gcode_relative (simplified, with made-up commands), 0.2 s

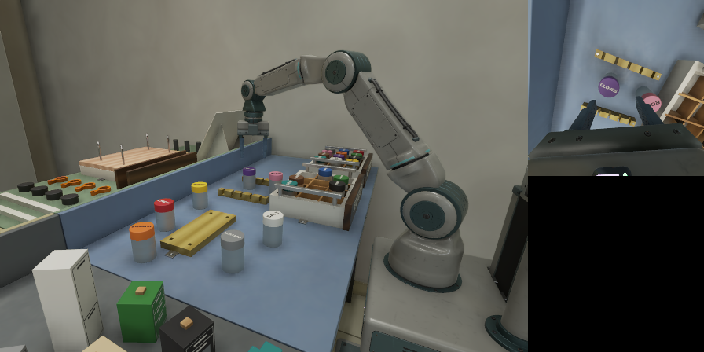R 616 -214 136, 0 1 -100, -91 -40 0, 70. Base. Camera 181 673 363, 38 -87 -30, -91 -41 2

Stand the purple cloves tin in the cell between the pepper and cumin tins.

G91 G1 X15.2 Y-4.4 Z-11.4
